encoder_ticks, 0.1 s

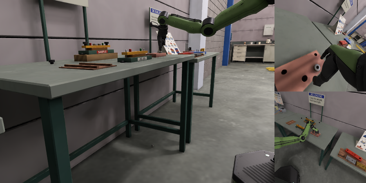R joints 41 50 60 -102 75, 462 -660 912, 0 0 -100, -32 -95 0, 47, tips 16 5 122, 15 90 124, 7 43 74, -10 40 66. Torso joints 646. Base. Camera 968 636 944, -24 -94 -24, -97 25 -2
2509,2612,2728,892,2897,47,16,5,122,15,90,124,7,43,74,-10,40,66,646,0,0,2048

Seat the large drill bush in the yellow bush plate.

2510,2612,2727,892,2897,30,16,16,107,16,77,108,7,43,74,-10,40,66,646,0,0,2048
